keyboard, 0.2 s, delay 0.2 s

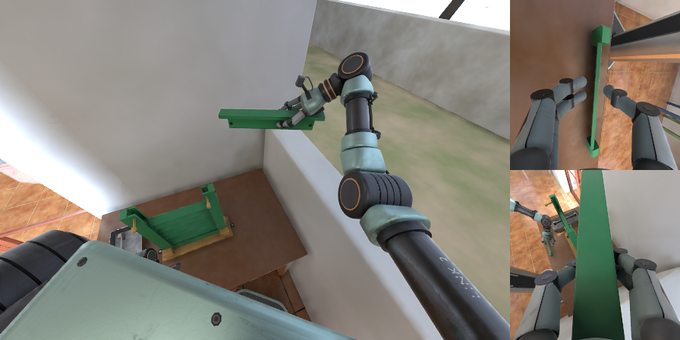R 84 331 489, -75 66 7, 8 -1 100, 14, tips 0 -15 145, 12 16 146, -12 16 146. L -343 921 75, 34 88 -33, 34 -44 -83, 24, tips 0 21 145, 12 -20 147, -12 -20 147. Base. Head 17 50. Camera 980, 0 77 64, 100 0 0

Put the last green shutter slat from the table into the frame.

R> x14 L> f1
